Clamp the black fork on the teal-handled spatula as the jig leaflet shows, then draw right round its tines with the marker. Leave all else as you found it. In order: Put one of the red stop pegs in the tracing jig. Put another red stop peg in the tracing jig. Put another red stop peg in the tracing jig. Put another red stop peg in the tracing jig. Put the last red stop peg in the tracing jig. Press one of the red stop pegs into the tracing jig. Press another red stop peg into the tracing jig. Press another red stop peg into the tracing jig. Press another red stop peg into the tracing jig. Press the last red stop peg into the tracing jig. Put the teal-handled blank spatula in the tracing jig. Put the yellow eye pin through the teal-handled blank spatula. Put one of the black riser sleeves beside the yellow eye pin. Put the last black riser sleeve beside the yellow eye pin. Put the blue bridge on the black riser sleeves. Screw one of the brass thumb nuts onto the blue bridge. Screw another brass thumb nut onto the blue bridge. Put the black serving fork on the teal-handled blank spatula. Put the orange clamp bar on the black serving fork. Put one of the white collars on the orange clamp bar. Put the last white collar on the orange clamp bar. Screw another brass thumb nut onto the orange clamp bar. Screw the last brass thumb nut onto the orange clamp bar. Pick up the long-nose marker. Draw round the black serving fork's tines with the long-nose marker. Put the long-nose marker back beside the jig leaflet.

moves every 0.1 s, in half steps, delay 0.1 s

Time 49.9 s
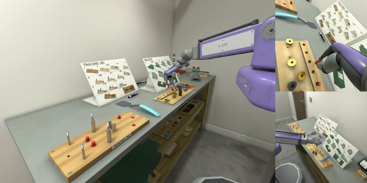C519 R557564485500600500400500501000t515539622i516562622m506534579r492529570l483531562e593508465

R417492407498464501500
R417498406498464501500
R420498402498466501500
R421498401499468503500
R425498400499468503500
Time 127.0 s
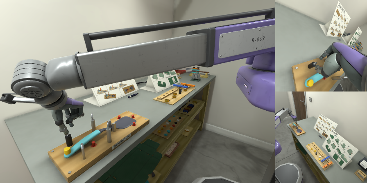C519 R440563350500600502500498600009t515528622i515568623m506535586r491531576l482532566e468509328

R579462585
R584480590l500500502
R587492597l500500501
R587498597t500499500i500501500l500500501
R585500598t500497500i500502500
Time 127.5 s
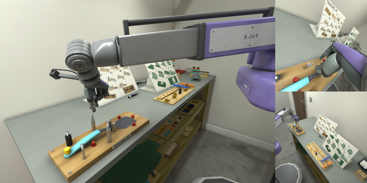C519 R460554372499600501500499600010t515528622i515568623m506536587r491532578l482532570e489502348

R583502599
R581502600500502500500
R582502601500506500500
R580502602502514499500
R580502602502520499500
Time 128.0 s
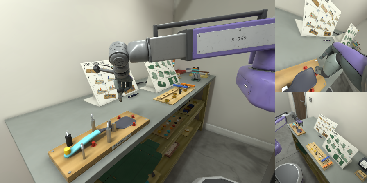C519 R482555398499600501502499600013t515525622i515569623m506536587r491532578l482532570e511502370

R580500602502522499500
R580500602500524500500
R579500600500526500500
R582498601502528499500
R582496601502530499500
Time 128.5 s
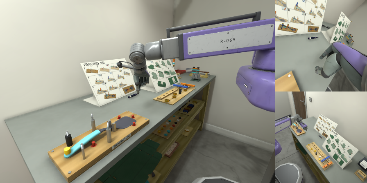C519 R504555425499600501522500597014t515525622i515570623m506536587r491532578l482532570e526502392

R583494599502530499500
R585492598499532498500
R587488597499532498500
R589486596502534499500
R591484591502534499500
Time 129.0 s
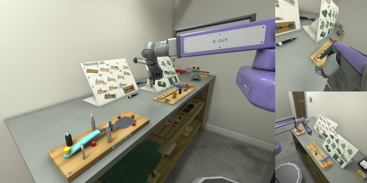C519 R526554452500600500548500588014t515525622i515570623m506536587r491532578l482532570e539500414

R596480589502534499500
R596476582502534499500
R600474578501536497500
R604474572501536497500
R609482568502534499500
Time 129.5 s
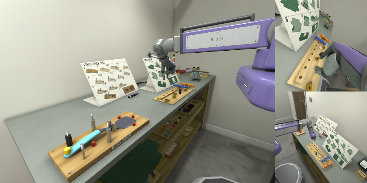C519 R552549474500600500573500568014t515525622i515570623m506536587r491532578l482532570e553496436

R610494561502532499500
R598524548499530498500
R579554535499528498500
R549578522502526499500
R526586510502524499500
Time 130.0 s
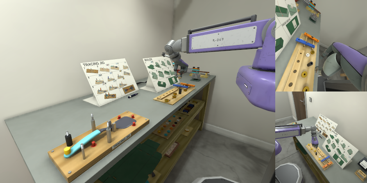C519 R579552488499600499589501545014t515525622i515570623m506536587r491532578l482532570e570499452

R508568503501516497500
R503544501
R500520500500502500500
R500508500
hold
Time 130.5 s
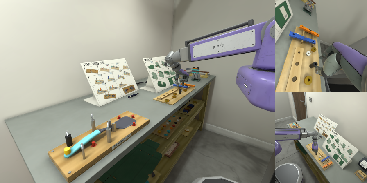C519 R582568489500600500594500534014t515525622i515570623m506536587r491532578l482532570e571512456

hold
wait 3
R499500498
hold
hold
hold
